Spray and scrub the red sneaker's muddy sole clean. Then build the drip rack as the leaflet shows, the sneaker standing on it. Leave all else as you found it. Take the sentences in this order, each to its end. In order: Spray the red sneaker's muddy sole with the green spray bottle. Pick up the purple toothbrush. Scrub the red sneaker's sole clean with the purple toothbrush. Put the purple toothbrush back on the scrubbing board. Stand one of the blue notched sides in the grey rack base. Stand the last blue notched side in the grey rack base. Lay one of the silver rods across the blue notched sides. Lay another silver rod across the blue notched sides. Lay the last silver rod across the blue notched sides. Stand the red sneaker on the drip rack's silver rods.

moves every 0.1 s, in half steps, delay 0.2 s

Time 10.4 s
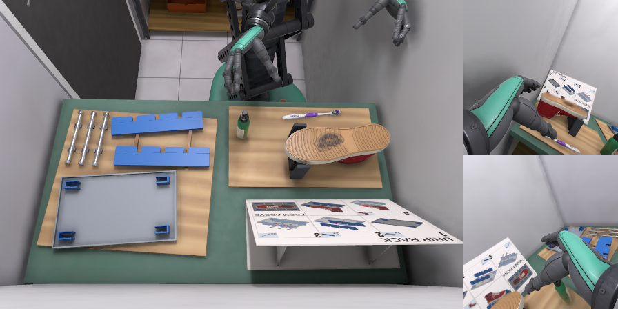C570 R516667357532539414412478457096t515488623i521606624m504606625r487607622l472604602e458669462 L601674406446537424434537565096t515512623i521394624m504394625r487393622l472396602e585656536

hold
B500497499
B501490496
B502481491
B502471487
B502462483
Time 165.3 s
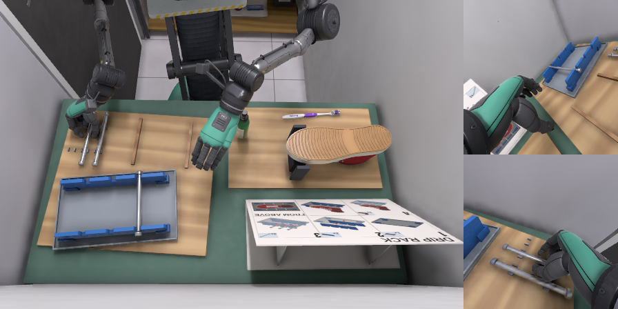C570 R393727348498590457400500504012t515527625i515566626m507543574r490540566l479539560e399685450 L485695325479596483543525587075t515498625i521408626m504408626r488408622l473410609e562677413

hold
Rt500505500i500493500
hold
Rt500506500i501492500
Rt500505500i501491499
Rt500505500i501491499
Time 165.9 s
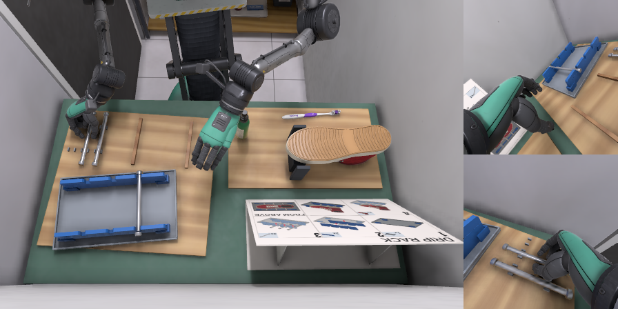C570 R393726348498590457400500504006t515531625i515562626m507543574r490540566l479539560e399685450 L485695325479596483543525587075t515498625i521408626m504408626r488408622l473410609e562677413

Rt500505500i501492499
Rt500503499i501495498
Rt500507498i501491497m500500499r500500499l500500498
Rt500511496i502487495m500500497r500500497l500500497
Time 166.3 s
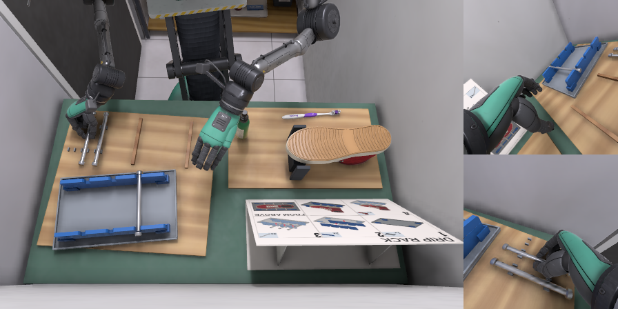C570 R393726348498590457400500504001t515534625i516557627m507543574r490540566l479539560e399685450 L485695325479596483543525587075t515498625i521408626m504408626r488408622l473410609e562677413

Rt500512496i502486495l501500497
Rm500500497r500500497l501500497
Rt500509497i502488496m500500497r500500497
Rt500506498i501492497m500500497l500500497
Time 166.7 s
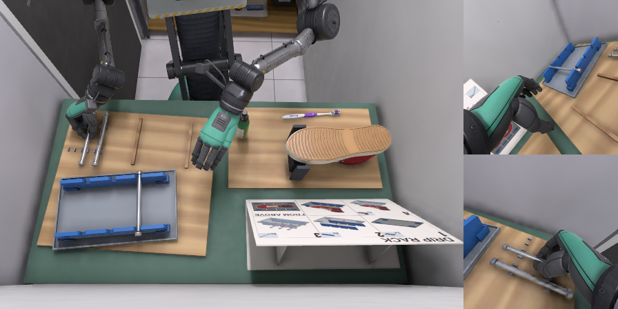C570 R393727348498590457400500504000t515535624i516557626m507543571r491540563l479539557e399685450 L485695325479596483543525587075t515498625i521408626m504408626r488408622l473410609e562677413

Rt500504499i501493498m500500497r500500497
Rm500500497r499501498l500501498
R502496501t500505498m500501498
R502488501t500507498i502491497
R500474500t500506498i501492497m500501499r500501499l500501499
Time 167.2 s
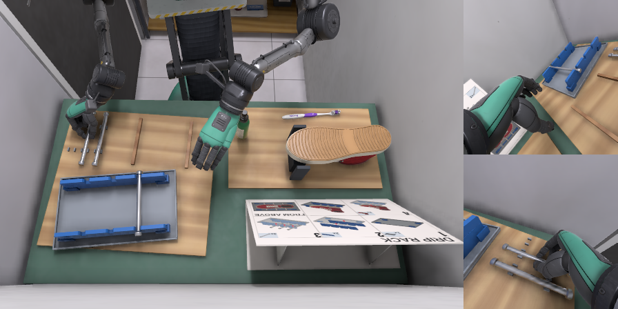C570 R393726348498590457400500504001t515534624i516557626m507544567r490541559l479540554e399685450 L485695325479596483543525587075t515498625i521408626m504408626r488408622l473410609e562677413

R500456500t500505499l500501500
R501444498i501494498r500501500e494502490
R502434492t501507498i501493498m500499501e493504479
R506434479t501509498i501493498m500499500e495510464
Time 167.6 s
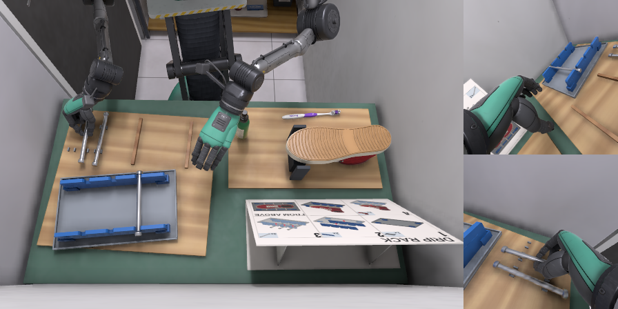C570 R393718348498590457400500504002t515533625i516556626m507545566r490541559l478541553e399686450 L485695325479596483543525587075t515498625i521408626m504408626r488408622l473410609e562677413

R510438461500498500500t501510497i501491497m500500499r500501499l500500499
R520450441500494500500t502510497i502490497m500501498r500501498
R531464425500492500500t502511497i502488496m500501498l500501498
R540476415500492500500t502512496i502487495m500500498r500501498e517516401
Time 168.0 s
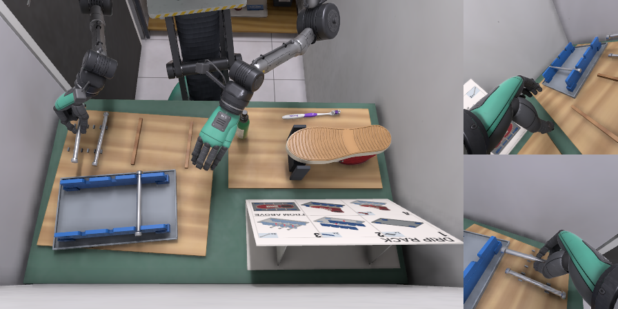C570 R396705338500590457400500501001t515534624i516556626m507545565r490542558l478541553e399689439 L485695325479596483543525587075t515498625i521408626m504408626r488408622l473410609e562677413

R547488411500494500500m500500498e520510402
R551496410500494500500e527504408
R555500411498492499500i502488496e534498414
R557504412498492499500e537494419
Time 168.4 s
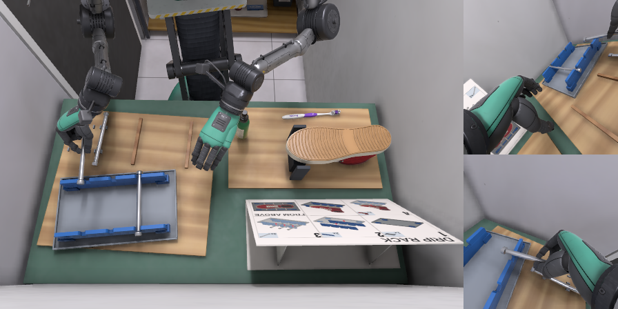C570 R406703319501590457400500497001t515534624i516556626m507545563r490543556l478542551e404691418 L485695325479596483543525587075t515498625i521408626m504408626r488408622l473410609e562677413

R557506412498494499500
R554504417498494499500
R549504426498494499500e518478432
R538504444500494500500e501476444
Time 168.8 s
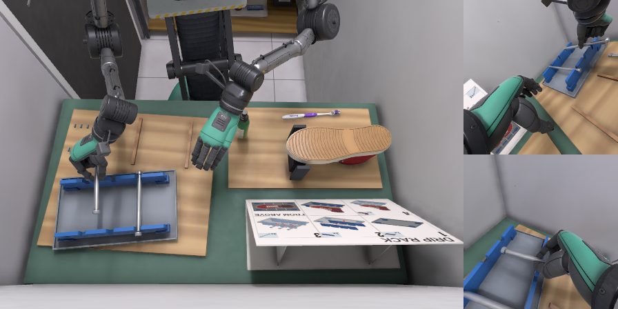C570 R418704301503590457400500492001t515534624i516556626m507545563r490543556l478542551e412689401 L485695325479596483543525587075t515498625i521408626m504408626r488408622l473410609e562677413

R523502463
R512500478
R506500491
hold
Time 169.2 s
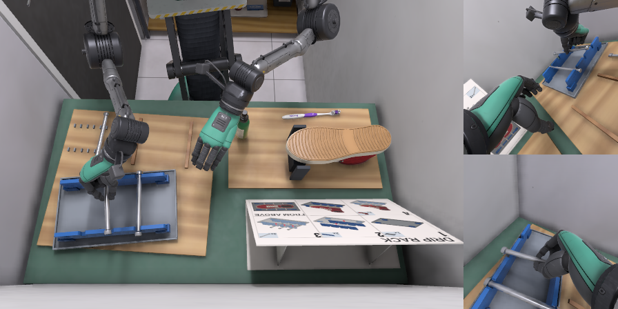C570 R422705294504590457400500491001t515534624i516556626m507545563r490543556l478542551e413685393 L485695325479596483543525587075t515498625i521408626m504408626r488408622l473410609e562677413

hold
hold
R499504502496502499500
R499512502494504498500
R501520502492506498500
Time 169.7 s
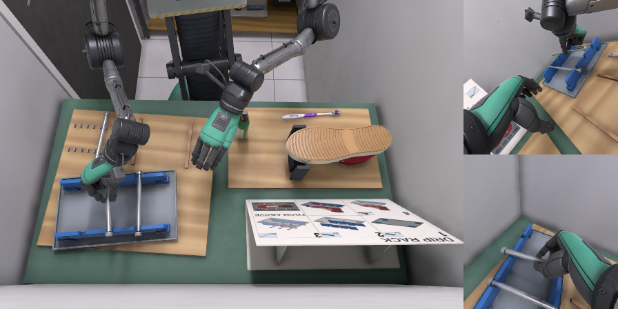C570 R422705294504590456400500491001t515534624i516556626m507545563r490543556l478542551e413685393 L485695325479596483543525587075t515498625i521408626m504408626r488408622l473410609e562677413

R500526500492508500500
R500530500
R500528500498502499500
R499526502e493500502
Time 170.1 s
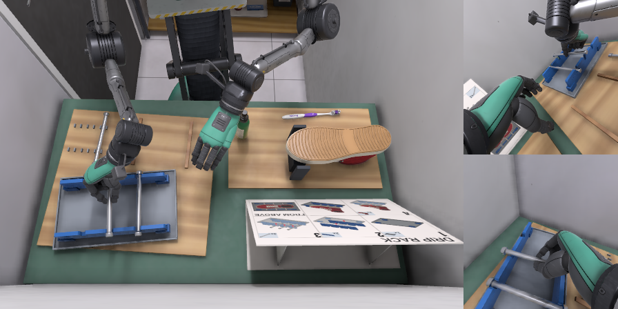C570 R423710294503588452400500495001t515534624i516556626m507545563r490543556l478542551e414686395 L485695325479596483543525587075t515498625i521408626m504408626r488408622l473410609e562677413

R499524502e488498499
R500520500t503512496e490498497
R500514500
hold
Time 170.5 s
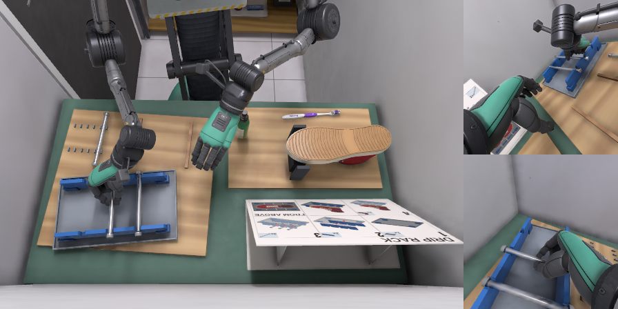C570 R422715294503587452400500496001t515535624i516556626m507545563r490543556l478542551e413686395 L485695325479596483543525587075t515498625i521408626m504408626r488408622l473410609e562677413

R500506500
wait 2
Rt501506499i501494498
Rt499500500i500499500
Rt500499500i500501500
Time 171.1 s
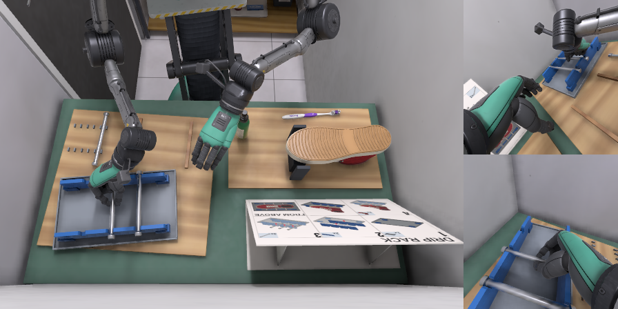C570 R422716294503587452400500495001t516535624i516556626m507545563r490543556l478542551e413686395 L485695325479596483543525587075t515498625i521408626m504408626r488408622l473410609e562677413

Rt500499500i500502500
Rt501498500i500502500
Rt500497500i499503500
Rt500492500i499509499m500499504r500498503l500498502
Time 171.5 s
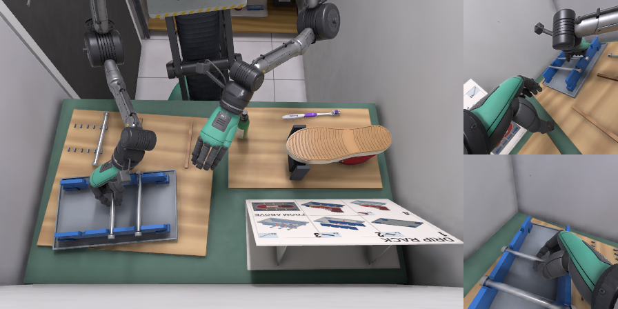C570 R422716294503588452400500495003t515533624i516558626m507545563r490543556l478542551e413686395 L485695325479596483543525587075t515498625i521408626m504408626r488408622l473410609e562677413

Rt499494500i499508499r500497504l500498503
Rt500497500m500499508r500498507l500498508
Ri500502500m499500505l501499508
Rt500501500m499501504r500500504
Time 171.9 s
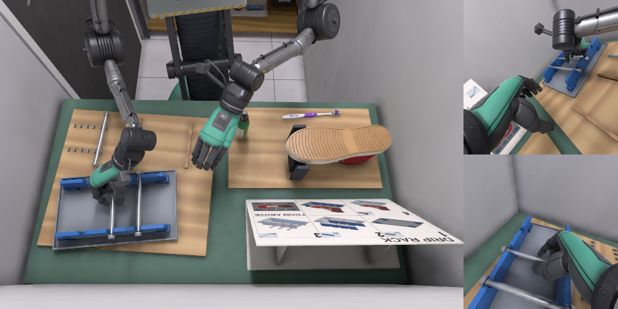C570 R423716294503588452400500495014t515526624i515567625m507544567r490540560l478539554e413686395 L485695325479596483543525587075t515498625i521408626m504408626r488408622l473410609e562677413

Ri500499500m500500502r500500502l500500506
Rm500500502r500500502l500501506
Rm500500502l499501505
R498502501498500499500m500500502
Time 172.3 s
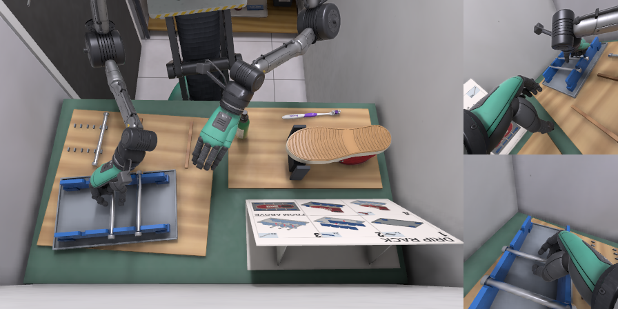C570 R423716294502588452400500496013t515527624i515567625m506544571r490540565l479538560e413686395 L485695325479596483543525587075t515498625i521408626m504408626r488408622l473410609e562677413

R498494501m500500502
R495478503499498498500
R490460508497496497500l500501500
R478446519496492493500l500500498
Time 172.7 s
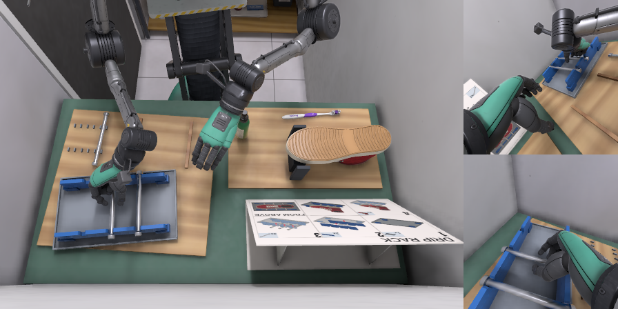C570 R422715294502588452400500496013t515527624i515567625m506543574r490541566l478539564e412686395 L485695325479596483543525587075t515498625i521408626m504408626r488408622l473410609e562677413

R465440530495484488500l500500497
R452438541493478486500
R441438550493474481500e427502563
R436440553493472479500l501500499
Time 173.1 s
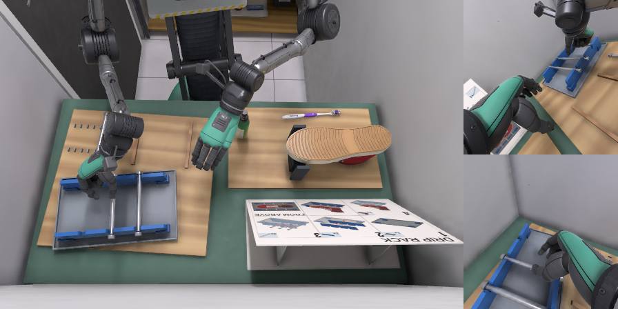C570 R417703298512586450401506487013t515527624i515566625m506544574r490541566l478540562e404687402 L485695325479596483543525587075t515498625i521408626m504408626r488408622l473410609e562677413

R437442556493472481500l501500499
R446454556493476486500
R455474558494486490500
R471504561499498496500
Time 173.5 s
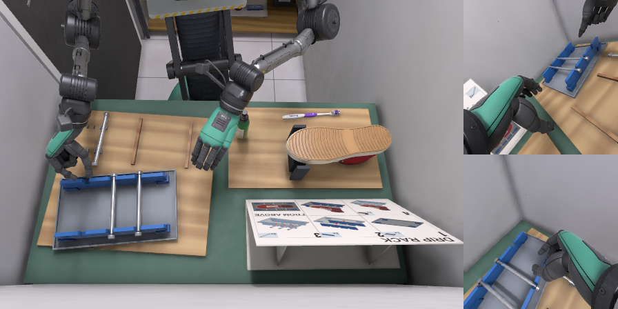C570 R405691310533580450407518468013t515527624i515566625m506544574r490540566l479540561e391687417 L485695325479596483543525587075t515498625i521408626m504408626r488408622l473410609e562677413

R487532563505510505500e500498568
R499556564509520513500e509500565
R507570566510528515500e519502559
R513578568510530517500e527504555
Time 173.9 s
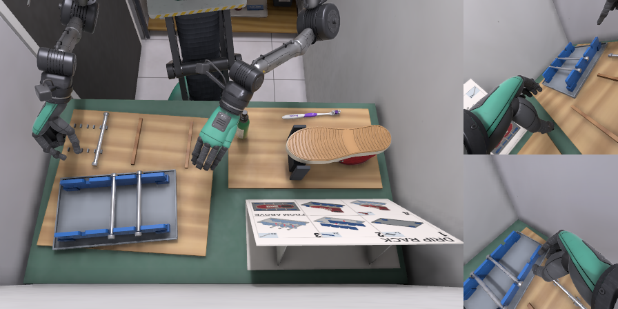C570 R400695324531581450406517471013t515527624i515566625m506544574r490540566l479540560e391686432 L485695325479596483543525587075t515498625i521408626m504408626r488408622l473410609e562677413

R513578566510530517500e529504547
R512574561510530517500e529504537
R510566555510526515500e528502528
R509550542507520512500e522502518
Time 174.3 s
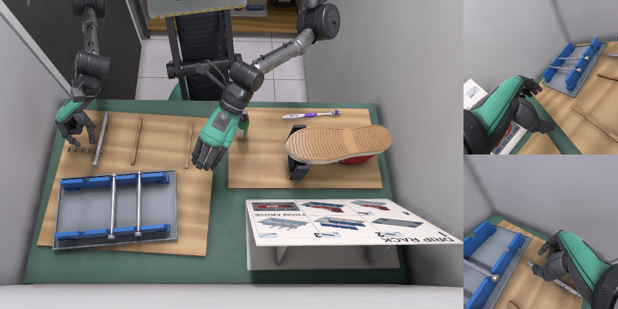C570 R401710337512586451401508490013t515527624i515566625m506544574r490540566l479540560e396687443 L485695325479596483543525587075t515498625i521408626m504408626r488408622l473410609e562677413

R507536529504514507500
R504520518503508505500
hold
hold
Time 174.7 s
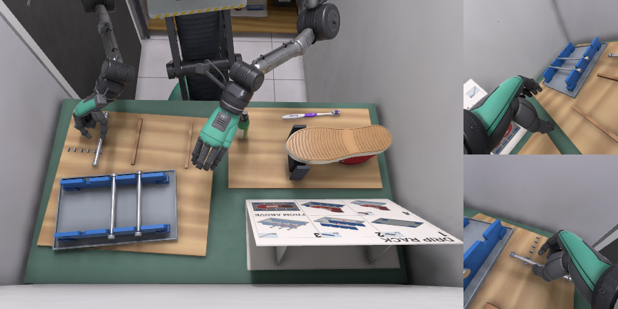C570 R403719345499589454400501504013t515527624i515566625m506544574r490540566l479540560e400687446 L485695325479596483543525587075t515498625i521408626m504408626r488408622l473410609e562677413

hold
R499506502
R501510504
R502518509
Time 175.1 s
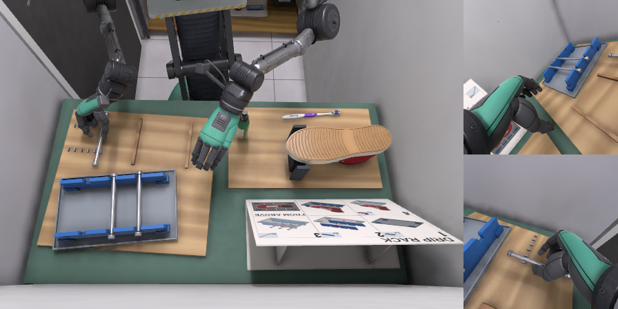C570 R403721346498589454400500504013t515527624i515566625m506544574r490540566l479540560e400687446 L485695325479596483543525587075t515498625i521408626m504408626r488408622l473410609e562677413

R503522511
R504524509
R502522507
R499518504500502500500
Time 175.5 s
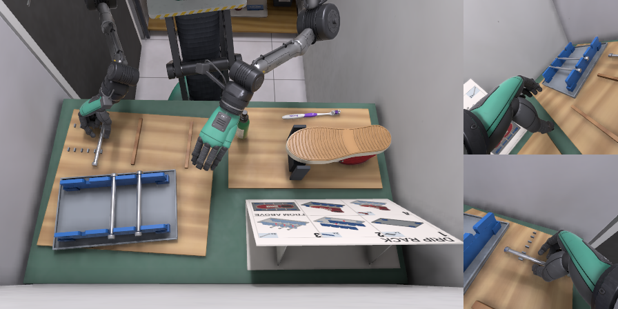C570 R403724347498589454400500504013t515527624i515566625m506544574r490540566l479540560e400687448 L485695325479596483543525587075t515498625i521408626m504408626r488408622l473410609e562677413

R500510500
R500504500
R500504500
hold
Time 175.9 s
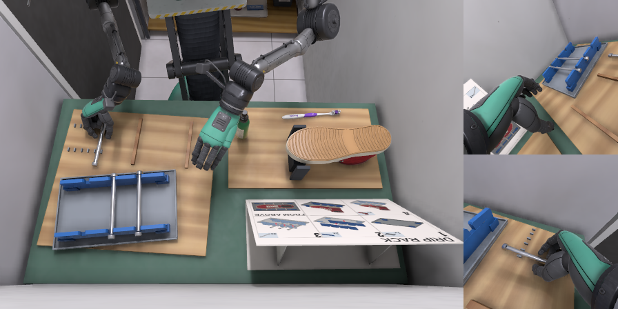C570 R403727348498589454400500505012t515528624i515566625m506544574r490540566l479540560e401687449 L485695325479596483543525587075t515498625i521408626m504408626r488408622l473410609e562677413

hold
Rt499504500i500495500
hold
Rt499505500
Rt500506500i501494500
Rt500506500i501495500
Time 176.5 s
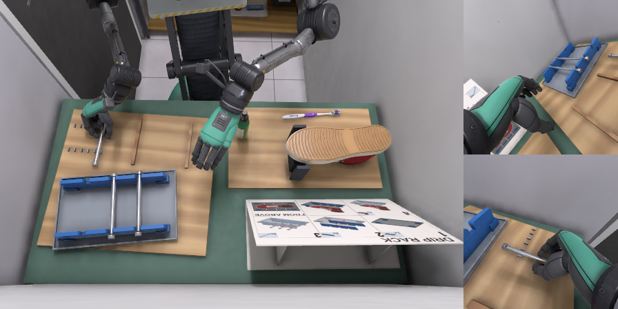C570 R403727348498589454400500505009t515529625i515562625m506544574r490540566l479540560e401687449 L485695325479596483543525587075t515498625i521408626m504408626r488408622l473410609e562677413

Rt500507500i500498500
Rt500508499i500500499
Rt500510499
Rt499510499
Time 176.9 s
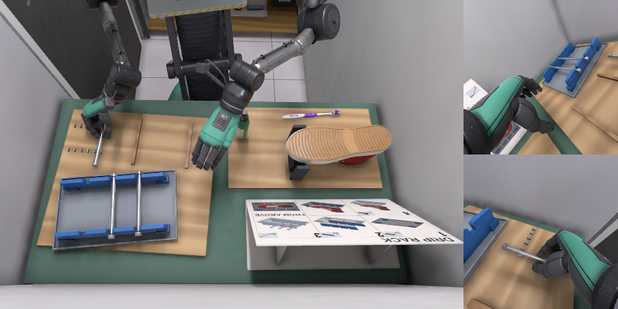C570 R404726348498589454400500505007t516531626i515561626m506544574r490540566l479540560e401687449 L485695325479596483543525587075t515498625i521408626m504408626r488408622l473410609e562677413

Rt499510499
hold
Rt500510497i501495499m500500499l500500499
Rt500513495i501491497m500500497r500500497l500500497
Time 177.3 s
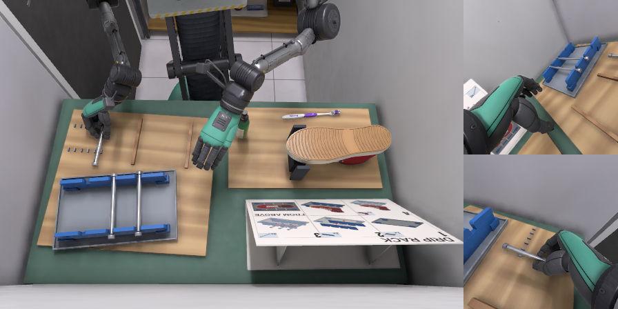C570 R404726348498589454400501505003t516535626i516562625m506544574r490540566l479540560e401687449 L485695325479596483543525587075t515498625i521408626m504408626r488408622l473410609e562677413

Rt500515494i502488496
Rm500500497
Rm500500497r500500497l501500497
Ri501490497m500500497
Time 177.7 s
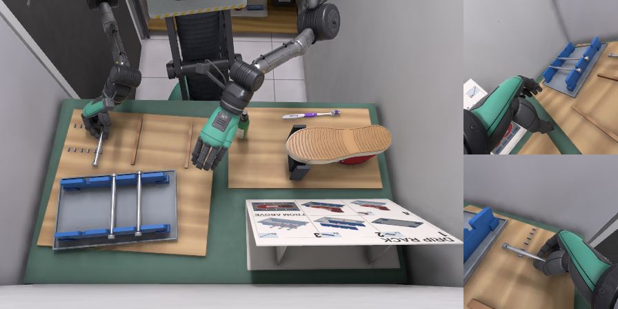C570 R404727348498589454400500505000t517538625i516560625m506544571r490540563l479540558e401687449 L485695325479596483543525587075t515498625i521408626m504408626r488408622l473410609e562677413

Rm500500497r500500497
Rm500500497r500500497l500500498
hold
Rm500500497r499501497l500500498
R498498499
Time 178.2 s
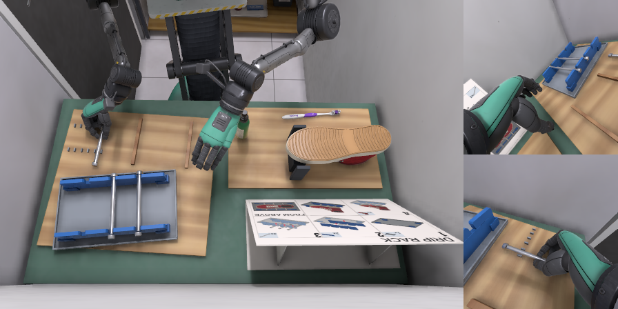C570 R404727348498589454400500505000t517538625i516560625m507544567r491540559l479540554e401687449 L485695325479596483543525587075t515498625i521408626m504408626r488408622l473410609e562677413

R498490499m500500497l500501498
R498472499t499510497i501491497r500501499
R499454502t500506498i501494498m500501498e491498495
R499440498t500505499i501495499m500500501r500501500
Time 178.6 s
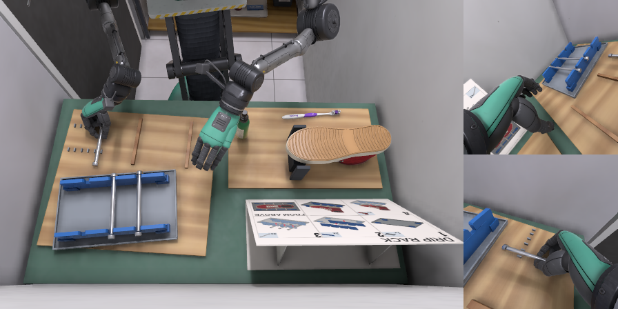C570 R403724348498589454400500505000t516539624i516560625m507544564r490541557l478541552e401687449 L485695325479596483543525587075t515498625i521408626m504408626r488408622l473410609e562677413

R497432487500498500500t501507498i501494498r500501501l500500501
R492434469t501508498i501492498
R485442448500496500500t501509497i501491497r500501500l500501500
R481454426500494500500t501510497i501490497m500501499l500501499e494514422
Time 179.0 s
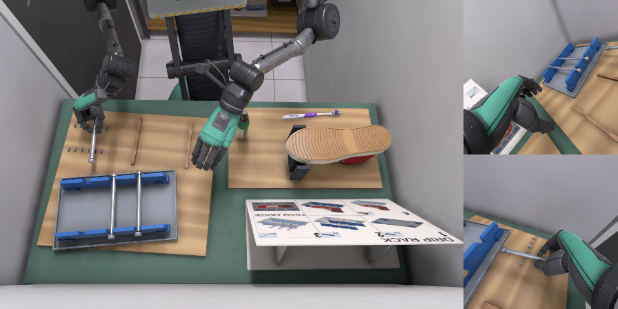C570 R402711345498589454400500504000t515538625i516561625m507544565r490542558l478541553e400688444 L485695325479596483543525587075t515498625i521408626m504408626r488408622l473410609e562677413

R481466408498494499500t501511496i502489496r500501498e494510409
R488478397498492499500t501512496i502488496e500506402
R498486394498492499500m500500499e508502403
R510496393500490500500l500500499e513496406
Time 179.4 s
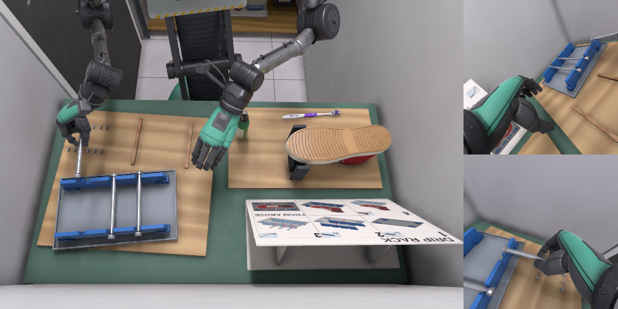C570 R399704327501589454400501499000t515539625i516560625m507545564r490543556l478542552e400690426 L485695325479596483543525587075t515498625i521408626m504408626r488408622l473410609e562677413

R522502390498490501500e519490408
R524506397498490501500e521486416
R525508409498490499500e522486427
R519506429e517486445
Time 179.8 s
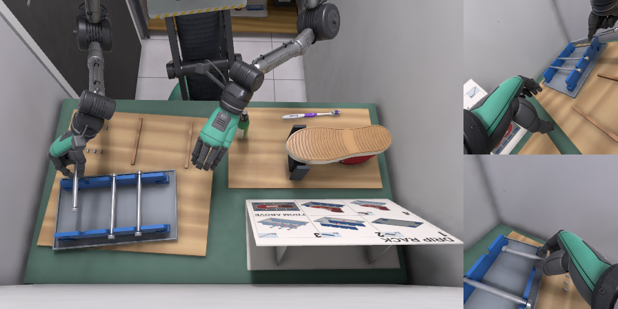C570 R402704304503589454400500493000t515539625i516560625m507545563r490543556l478542551e403689406 L485695325479596483543525587075t515498625i521408626m504408626r488408622l473410609e562677413

R514504450498496499500
R507502473498496499500
R505500491
hold
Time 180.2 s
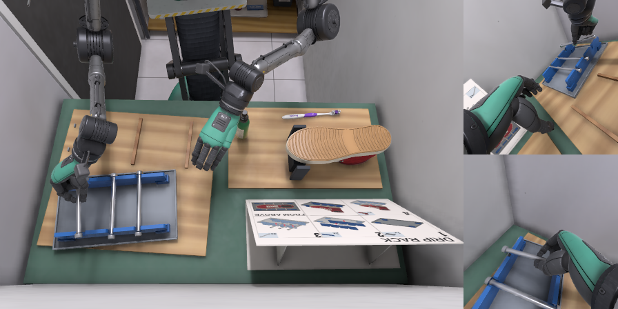C570 R405705292506589454401501489000t515539625i516560625m507545563r490543556l478542551e406686397 L485695325479596483543525587075t515498625i521408626m504408626r488408622l473410609e562677413

hold
Rt502511496
hold
hold
R501504502498504499500
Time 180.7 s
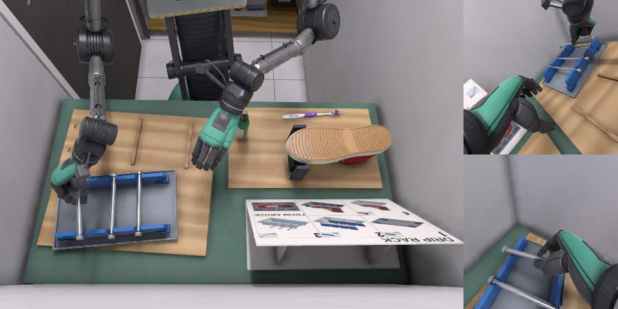C570 R405705292506588454401501489000t516539625i516560625m507545563r490543556l478542551e406686397 L485695325479596483543525587075t515498625i521408626m504408626r488408622l473410609e562677413

R501510504494506498500
R501520504492508500500
R500526506492510500500
R501528504
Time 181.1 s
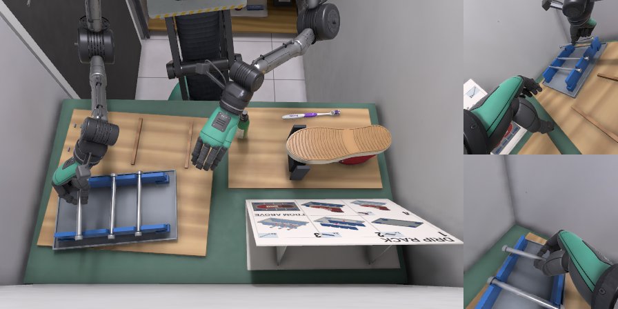C570 R406707293505587451400501491000t516539624i516560625m507545563r490543556l478542551e407687399 L485695325479596483543525587075t515498625i521408626m504408626r488408622l473410609e562677413

R499526502498504499500
R500526500498502499500
R501526502
R501518502
